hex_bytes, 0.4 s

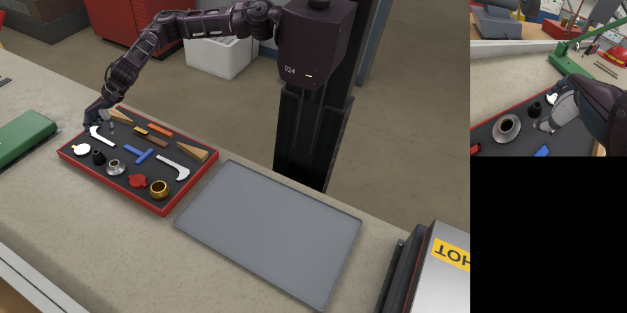R -411 708 767, 0 93 -37, -100 2 5, 37, tips 13 5 105, 13 73 106, 6 37 61, -9 34 52, -18 33 48. Base. Camera 849, 0 73 69, 100 0 0

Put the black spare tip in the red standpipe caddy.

76C5FF66380080080089D8008008008008008008008008008017FC80C80C7FF80A800800800
